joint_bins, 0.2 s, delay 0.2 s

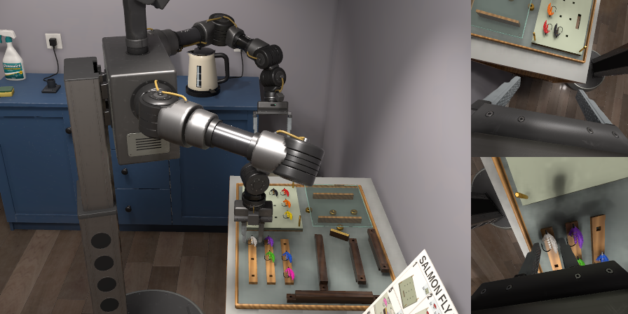R joints 84 44 -121 135 -66 -27 103, 323 -285 861, 0 0 -100, 96 -28 0, 36. L joints 93 33 -106 95 -56 19 50, 528 148 972, -12 -43 -90, -96 27 0, 110. Torso joints 795. Base. Camera -81 -1517 1850, 24 84 -48, 96 -26 1

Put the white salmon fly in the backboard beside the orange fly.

128 128 128 128 127 127 129 84 128 128 128 128 128 128 128 255 128 128 128 128
